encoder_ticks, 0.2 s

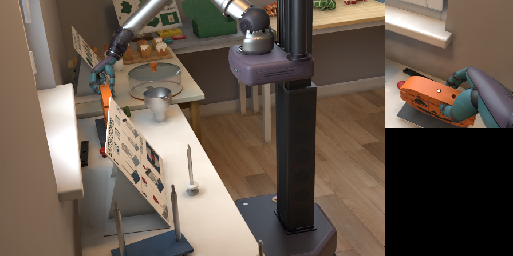R joints 49 61 39 82 17 25 -44, 643 -104 943, -4 44 -90, 100 9 0, 30, tips 15 24 124, 24 69 125, 6 69 125, -10 42 56, -22 42 51. Torso joints 754. Base. Camera 580 1911 1668, -12 -90 -42, -98 17 -8
2603,2743,2487,2984,2247,2338,1547,30,15,24,124,24,69,125,6,69,125,-10,42,56,-22,42,51,754,0,0,2048

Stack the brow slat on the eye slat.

2603,2755,2488,2982,2245,2331,1541,15,18,57,112,22,52,120,5,53,118,-10,43,56,-22,42,50,754,0,0,2048
